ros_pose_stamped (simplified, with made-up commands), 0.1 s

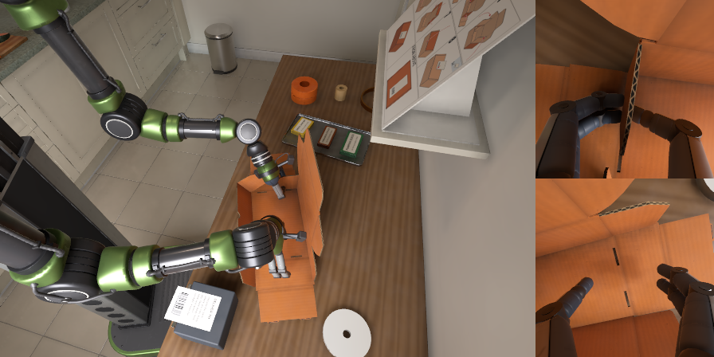R 531 -138 48, 25 -3 -97, -17 -99 -1, 89, tips 0 -53 146, 12 52 147, -12 53 148. L 564 101 7, 41 0 -91, 3 -100 1, 0, tips 0 6 126, 12 -8 129, -12 -9 129. Base. Camera 489 -457 812, 2 60 -80, 99 -9 -4
right_pose: {position: {x: 0.5308, y: -0.1385, z: 0.0480}, orientation: {x: 0.988, y: -0.085, z: 0.128, w: 0.004}}
right_gripper: {position: 0.0887}
right_thumb: {thumb_x: 0.0000, thumb_y: -0.0535, thumb_z: 0.1461}
right_index: {index_x: 0.0115, index_y: 0.0520, index_z: 0.1468}
right_middle: {middle_x: -0.0115, middle_y: 0.0526, middle_z: 0.1476}
left_pose: {position: {x: 0.5637, y: 0.1011, z: 0.0071}, orientation: {x: 0.978, y: 0.015, z: 0.209, w: 0.004}}
left_gripper: {position: 0.0000}
left_thumb: {thumb_x: 0.0000, thumb_y: 0.0063, thumb_z: 0.1263}
left_index: {index_x: 0.0115, index_y: -0.0078, index_z: 0.1292}
left_middle: {middle_x: -0.0115, middle_y: -0.0088, middle_z: 0.1288}
base: {forward: 0.0000, left: 0.0000, turn_left: 0.000}

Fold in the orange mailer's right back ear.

right_pose: {position: {x: 0.5187, y: -0.1892, z: 0.0503}, orientation: {x: 0.983, y: -0.162, z: 0.081, w: -0.018}}
right_gripper: {position: 0.1001}
right_thumb: {thumb_x: 0.0000, thumb_y: -0.0605, thumb_z: 0.1451}
right_index: {index_x: 0.0115, index_y: 0.0590, index_z: 0.1468}
right_middle: {middle_x: -0.0115, middle_y: 0.0596, middle_z: 0.1466}
left_pose: {position: {x: 0.5633, y: 0.1007, z: -0.0029}, orientation: {x: 0.979, y: 0.016, z: 0.204, w: 0.007}}
left_gripper: {position: 0.0004}
left_thumb: {thumb_x: 0.0000, thumb_y: -0.0025, thumb_z: 0.1218}
left_index: {index_x: 0.0115, index_y: -0.0003, index_z: 0.1253}
left_middle: {middle_x: -0.0115, middle_y: 0.0004, middle_z: 0.1253}
base: {forward: -0.0001, left: 0.0000, turn_left: 0.000}
